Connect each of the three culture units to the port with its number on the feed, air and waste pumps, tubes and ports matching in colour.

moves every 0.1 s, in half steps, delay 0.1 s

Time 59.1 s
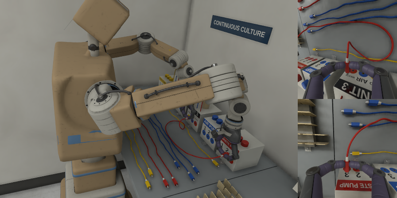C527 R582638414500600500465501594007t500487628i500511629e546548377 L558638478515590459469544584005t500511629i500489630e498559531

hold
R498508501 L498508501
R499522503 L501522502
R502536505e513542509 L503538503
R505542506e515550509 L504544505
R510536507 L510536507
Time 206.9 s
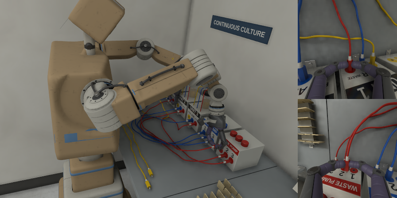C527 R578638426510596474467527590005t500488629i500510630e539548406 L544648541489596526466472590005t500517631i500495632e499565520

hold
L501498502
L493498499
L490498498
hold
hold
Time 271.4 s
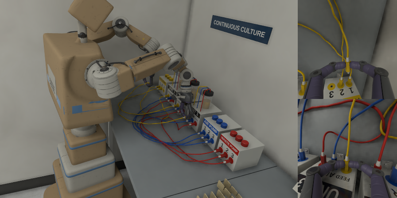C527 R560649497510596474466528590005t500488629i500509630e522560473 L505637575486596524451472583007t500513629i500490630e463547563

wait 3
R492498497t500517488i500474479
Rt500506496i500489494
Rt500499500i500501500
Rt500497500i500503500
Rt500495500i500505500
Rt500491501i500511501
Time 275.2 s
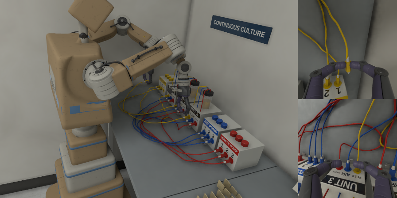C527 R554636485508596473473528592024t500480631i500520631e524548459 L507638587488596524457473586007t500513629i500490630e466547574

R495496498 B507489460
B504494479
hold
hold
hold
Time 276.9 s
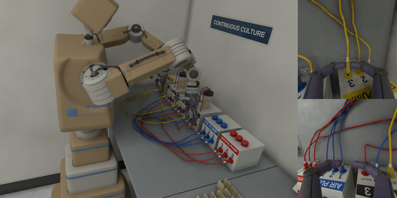C527 R559637468505596473483528595024t500480631i500520631e526548445 L526647575490596526467472590007t500513629i500490630e484554565

L516500506
L512498503
L512496503t500489493i500518488
L512496503t500486491i500521485
L512498503t500484489i500524481
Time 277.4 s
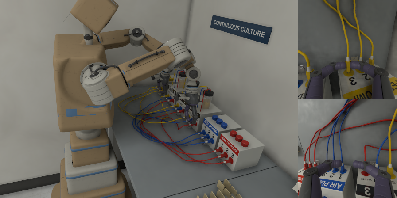C527 R558636468505596473483528595024t500480631i500520631e526548445 L529648576490596526467472590007t500513630i500490629e486558562

L513498505t500481487i500526478
L513496505t500479484i500529474
L516496506t500478481i500531471
L516496506e506526484
L512496503500500500500e507524481
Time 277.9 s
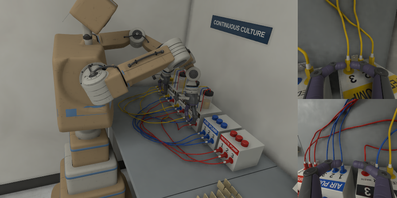C527 R558636468505596473483528595024t500480631i500520631e526549446 L531648576490596526467472590006t500513630i500490629e486560560

L511496504t500478482
hold
hold
R500498500
hold
L510496502
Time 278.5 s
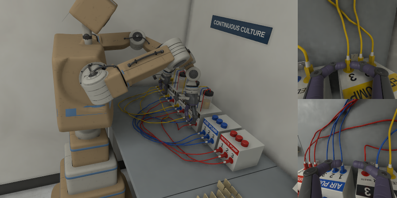C527 R558636468505596473483528595024t500480631i500520631e526549446 L531648577490596526467472590006t500513630i500490629e487562559

L502498499
L495496498
L492496497
hold
hold
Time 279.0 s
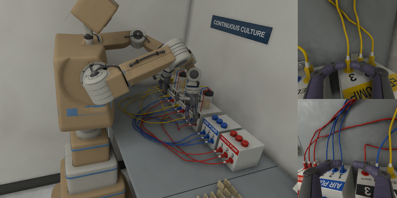C527 R559637468505596473483528595024t500480631i500520631e526549446 L531648577490596526467472590006t500513630i500490629e486560561

hold
Lt500482487i500526480
Lt500494496i500510494
Lt500501500i500499500
Lt500503500i500497500
Lt500505500i500495500
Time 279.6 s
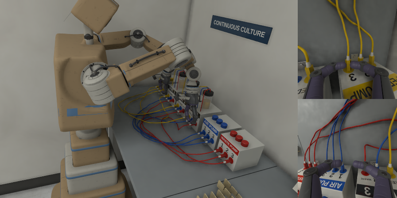C527 R558636468505596473483528595024t500480631i500520631e526548445 L531648576490596526467472590008t500514630i500490630e486560561

Lt500508500i500490501
Lt500506500i500492501
Lt500502500
hold
hold
L495496498
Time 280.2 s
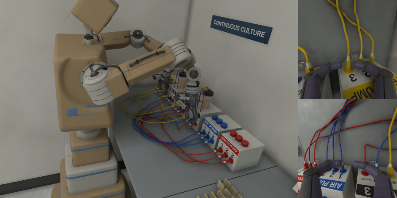C527 R558636468505596473483528595024t500480631i500520631e526548445 L531648576490596526467472590024t500521630i500480631e486560561

L496484495
L495468489
L487450477
L475438465497500499500
L458440451492500497500
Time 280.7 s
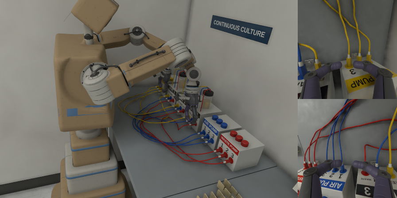C527 R559636468505596473483528595024t500480631i500520631e526548445 L530641573491596526467473590024t500521630i500480631e485556561

L445448441489500496500e468434532
L437452434488500497500e464434527
L437456434488498497500e466446522
L439456433486498498500e469460525
L442458440488500499500e471462518
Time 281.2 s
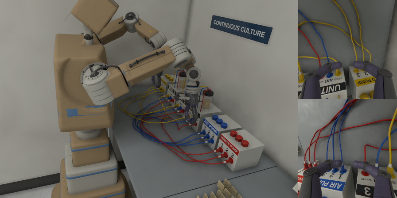C527 R558636468505596473483528595024t500480631i500520631e526548445 L517629557495598517466482592024t500521630i500480631e477540569

L454466451490500498500e475466507
L466476463491500500500e482476504
L480486480
hold
hold
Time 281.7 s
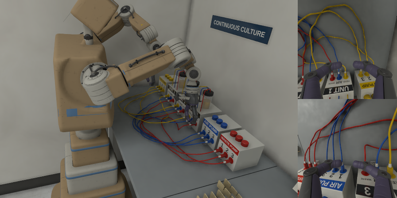C527 R558636468505596473483528595024t500480631i500520631e526548445 L508623548496599511466489593024t500521630i500480631e471532572

hold
hold
R489488494
R477480488e494472487
R461468478
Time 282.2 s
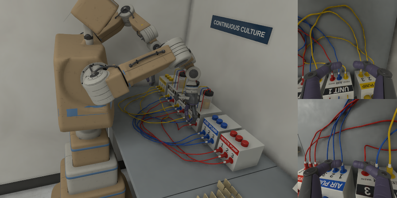C527 R557635467505596473483528595024t500480631i500520631e526548445 L508623548496599510466489593024t500521630i500480631e471532572

R450458472e492450462
R443452471e486446460
R443452471e485450461
R454462475
R467470480
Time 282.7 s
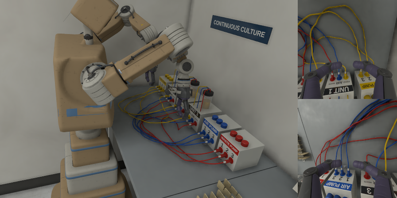C527 R545625461506596473483527595024t500480631i500520631e523535435 L508623548496599510466489593024t500521630i500480631e471532572

R482484490
hold
hold
hold
hold
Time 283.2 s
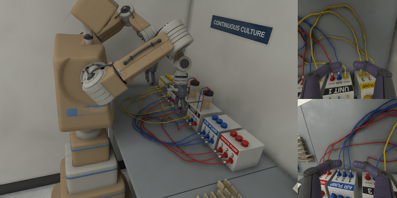C527 R543623459505596473483528595024t500480631i500520631e522531431 L508623548496599510466489593024t500521630i500480631e471532572

hold
hold
hold
hold
hold
